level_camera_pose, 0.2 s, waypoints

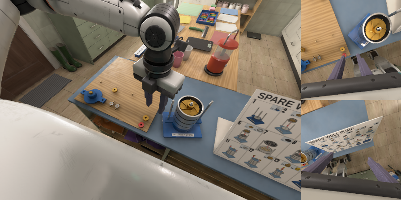R 481 157 40, 0 100 0, 62 0 -78, 128. L 18 352 225, 0 100 0, 80 0 -60, 42. Base. Head 23 54. Camera 1359, 0 81 58, 100 0 0
R620539260500600500562500422128 L504588306500600500580500440042 B500500500 E500500

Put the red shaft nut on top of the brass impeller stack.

L498599307500600500587500451042
